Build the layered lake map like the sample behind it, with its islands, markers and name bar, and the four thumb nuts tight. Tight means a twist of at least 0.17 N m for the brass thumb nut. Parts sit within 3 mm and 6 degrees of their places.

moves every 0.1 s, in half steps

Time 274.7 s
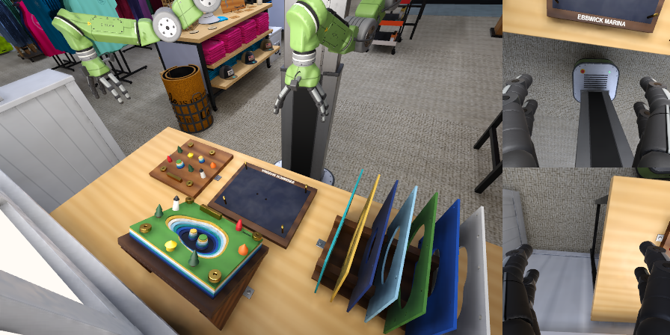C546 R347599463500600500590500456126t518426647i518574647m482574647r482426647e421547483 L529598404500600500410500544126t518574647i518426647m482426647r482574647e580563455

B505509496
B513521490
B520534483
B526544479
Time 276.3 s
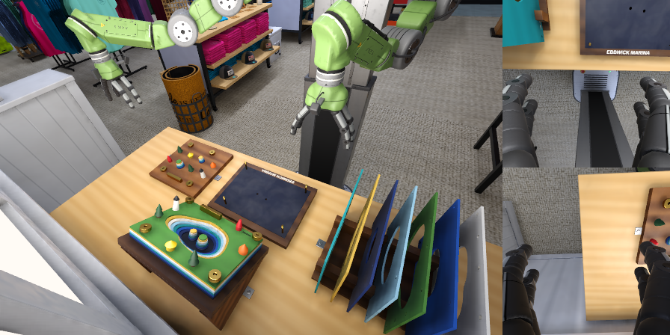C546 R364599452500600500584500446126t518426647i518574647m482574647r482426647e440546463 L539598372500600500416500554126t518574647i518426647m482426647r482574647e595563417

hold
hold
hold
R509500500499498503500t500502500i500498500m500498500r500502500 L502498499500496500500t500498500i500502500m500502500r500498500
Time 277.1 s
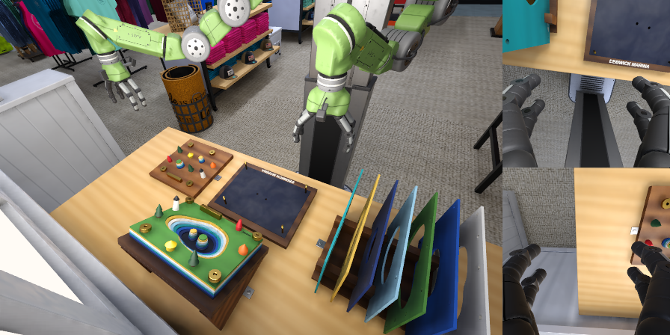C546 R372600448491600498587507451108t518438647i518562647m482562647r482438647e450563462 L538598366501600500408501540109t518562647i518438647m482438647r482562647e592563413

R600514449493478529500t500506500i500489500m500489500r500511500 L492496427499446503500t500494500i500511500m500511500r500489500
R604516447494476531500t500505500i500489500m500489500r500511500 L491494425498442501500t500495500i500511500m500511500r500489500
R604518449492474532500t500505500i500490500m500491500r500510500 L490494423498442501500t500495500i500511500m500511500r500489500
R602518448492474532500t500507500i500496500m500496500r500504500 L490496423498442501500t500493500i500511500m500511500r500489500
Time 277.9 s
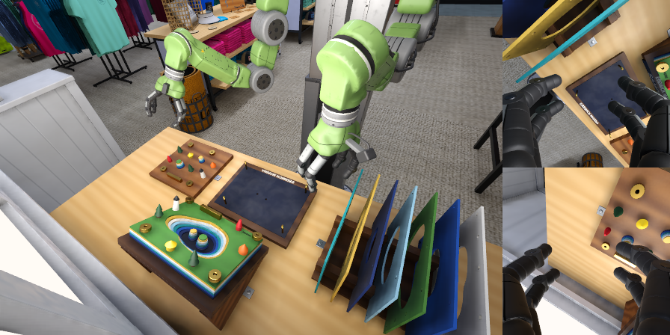C546 R413607424450584478586546480073t518451647i518541647m482541647r482459647e502596467 L533596333500600501409501458065t518545647i518464647m482464647r482536647e577559390

R602518448492476532500t500502500i500506500m500505500r500494500 L494496422498436501500t500492500i500512500m500512500r500488500e476474445
R600518449492476532500m500512501 L499494424496428502500t500489500i500513500m500513500r500487500
R600520449490476533500 L504494426496418502500t500488500i500513500m500513500r500487500
R600520449490474533500 L514494439498416501500t500488500i500508500m500508500r500492500
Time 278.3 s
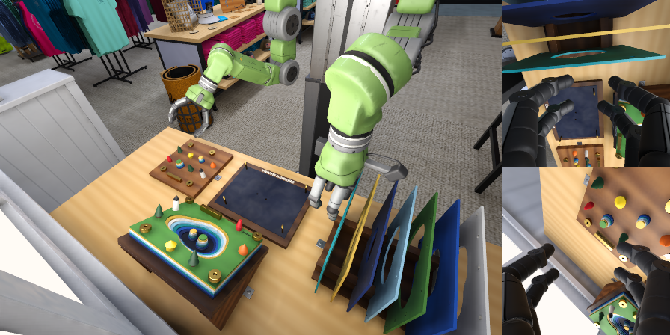C546 R433610413436569465575565491076t518453647i518546647m482546647r482454647e526597482 L532596316500600501443501418038t518532647i518478647m482478647r482522647e573555378

R599520447490474533500 L523494453498416501500t500487500i500506500m500506500r500494500
R597520448490476533500 L529496472498426501500t500487500i500504500m500504500r500496500e509496485
R598522450490474533500 L531494486497436499500t500495498i500509497m500509497r500491497
R598522450492474532500e485486546 L532494492497442499500t500486494i500523490m500523490r500477490e515496500
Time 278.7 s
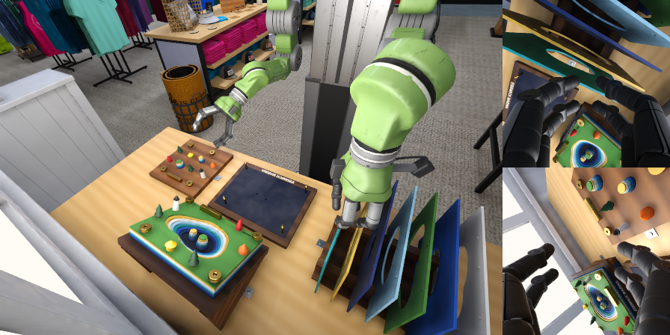C546 R454614401430550450559581499077t518453647i518546647m482546647r482454647e531593502 L538595308500600500495500400016t518518647i518485647m482485647r482515647e574555373

R597520448492474532500e438484543 L532494492500442500500t500497499i500503499m500503499r500497499e515494500
R599522447491474535500e462490517 L532496492500442500500t500489497i500511495m500511495r500489495e514496498
R600522445491474535500e462498508 L534498492500442500500t500503503i500488505m500491503r500509503e515496500
R596522446492476532500e465506491 L534498492500442500500m500492503r500508503e514500498
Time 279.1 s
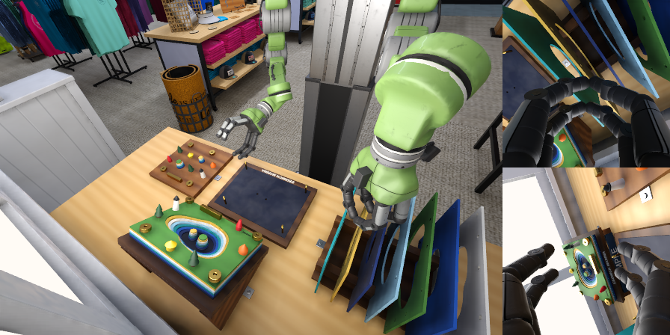C546 R474617390431530434537593503077t518453647i518546647m482546647r482454647e517591508 L545594306500600500537500407000t518510644i518496643m482493644r482507644e577554373

R599518447493476534500e453516458 L534494492500442500500e514496496
R599518447493476534500e475512469 L532496492500442500500e512496497
R595518449492476532500e484516444 L532498492500444500500e512500497
R584516454493478529500e499514444 L526500495500452500500e510500498
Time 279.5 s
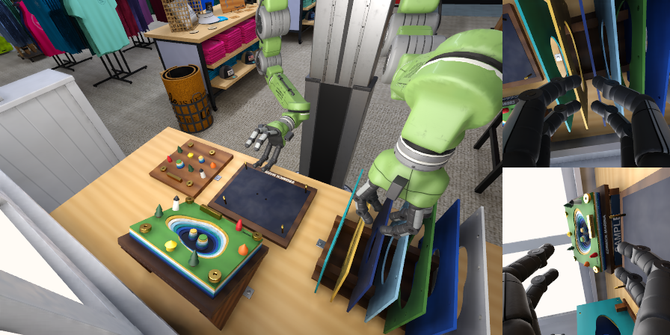C546 R495621378439510421513599502077t518453647i518546647m482546647r482454647e509594497 L551594304499600500573500431013t518514646i518486647m482485647r482515647e580553372

R569514463495482524500e507512453 L521504497500464500500e508500499
R544510476496488515500e507508471 L513508499500478500500
R523504488499494507500 L505512502500490500500
L502512504
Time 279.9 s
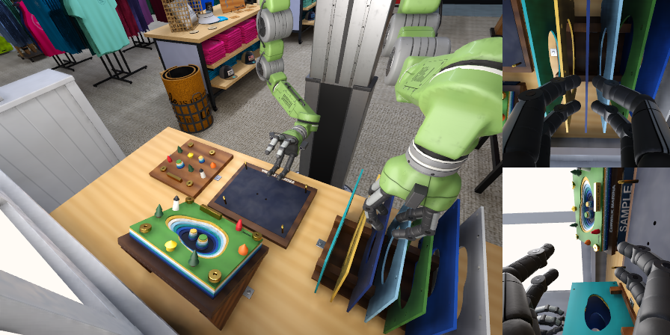C546 R506623371445500416500600500077t518453647i518546647m482546647r482454647e510596490 L555596303499600500584500446013t518515647i518486647m482485647r482515647e582555373

R501500502500498500500 L499508503
hold
hold
L502498504
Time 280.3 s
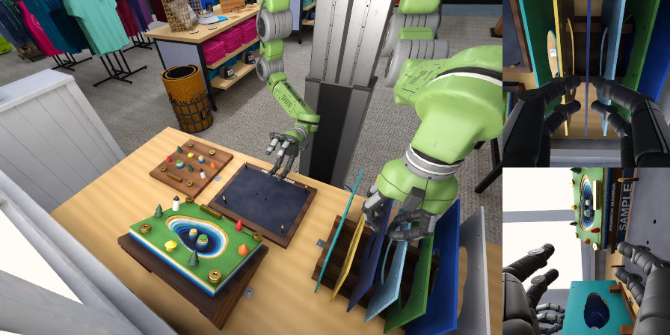C546 R507623371446500416500600500077t518453647i518546647m482546647r482454647e510596490 L554597303500600500584500446013t518515647i518486647m482485647r482515647e582555373

hold
hold
hold
R500498504
L500498504
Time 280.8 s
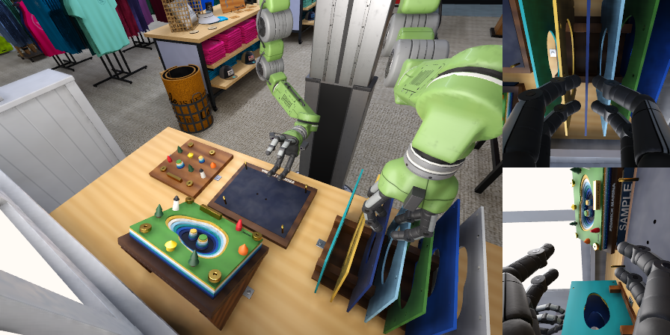C546 R506623371446500416500600500077t518453647i518546647m482546647r482454647e510596490 L555597303500600500584500446013t518515647i518486647m482485647r482515647e582556373

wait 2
R501498502
hold
L501502502
L501508502
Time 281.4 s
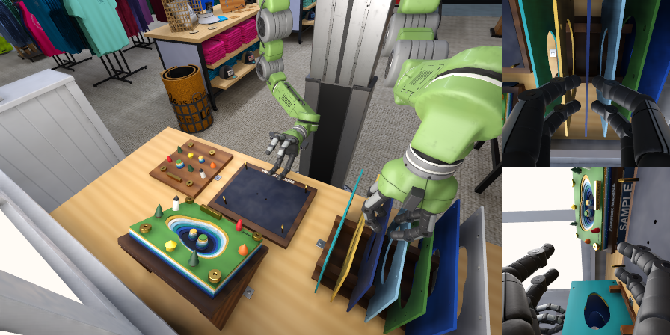C546 R507623371446500416500600500077t518453647i518546647m482546647r482454647e510596490 L555597303500600500584500446013t518515647i518486647m482485647r482515647e582556373

L501518502500498500500
R500500500 L501528502
L501530502
L501528502
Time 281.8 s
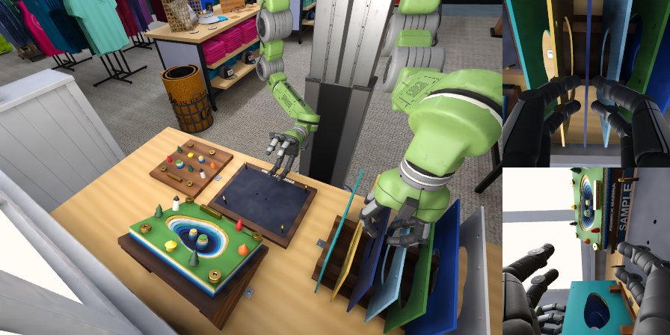C546 R506623371446500416500600500077t518453647i518546647m482546647r482454647e510596490 L555603303500600500585500447013t518515647i518486647m482485647r482515647e582559373

L502520504t500495500i500505500m500505500r500495500
L502510504
Lt500495500i500505500m500505500r500495500
Lt500495500i500505500m500505500r500495500
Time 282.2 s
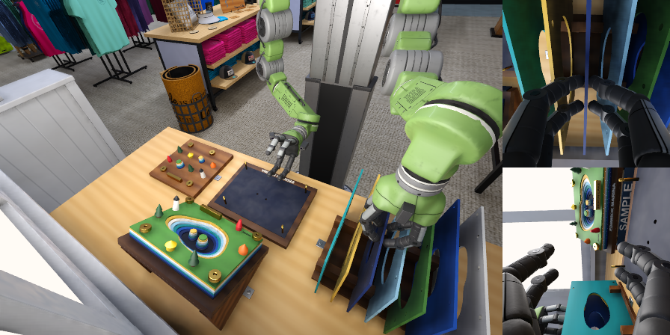C546 R506623371446500416500600500077t518453647i518546647m482546647r482454647e510596490 L555606303500600500585500447003t518509647i518490647m482490647r482510647e582561374

R499498503 Lt500495500i500505500m500505500r500495500
Lt500500499i500501500m500506500r500494500
Lt500488494i500518491m500518491r500482491
Lt500476485i500534477m500534477r500467477
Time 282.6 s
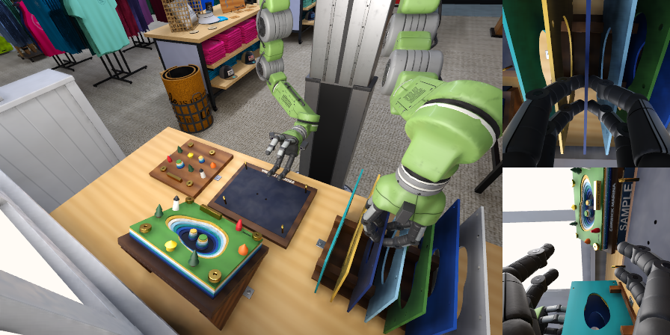C546 R506623371446500416500600500077t518453647i518546647m482546647r482454647e510596490 L555606303500600500585500447000t518507646i518492647m482493647r482507647e582561374

L501496502t500468478i500544464m500543463r500457463
L501492502i500542466m500542465r500458465
L498474501i500542466r500459466
L498448501t500471480r500459467
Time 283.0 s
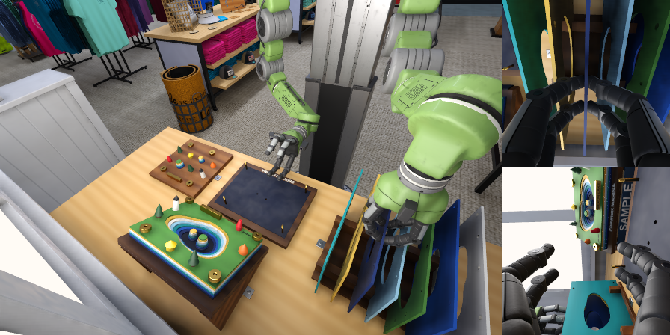C546 R506623371446500416500600500077t518453647i518546647m482546647r482454647e510596490 L555602303500600500585500447000t518506645i518493646m482493646r482506646e582560373

L495412494
Re501500502 L487380480e484396468
Re501500502 L476358467e479366457
Re501500502 L471356460e474370450
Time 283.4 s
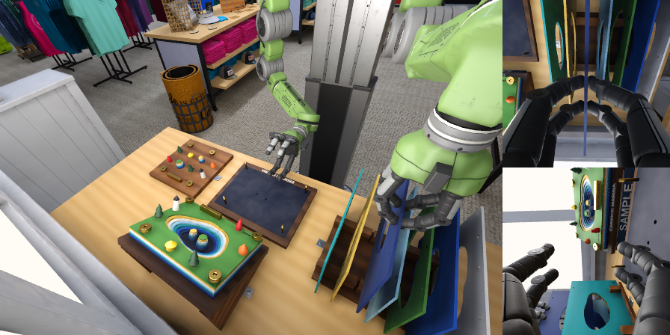C546 R506623371446500416500600500077t518453647i518546647m482546647r482454647e510596490 L551577298500600500585500447000t518506645i518493646m482493646r482506646e579541368

L471366460
L473378464
L470408481500508500500e476428465
R502498504 L464450507498522501500e475468489
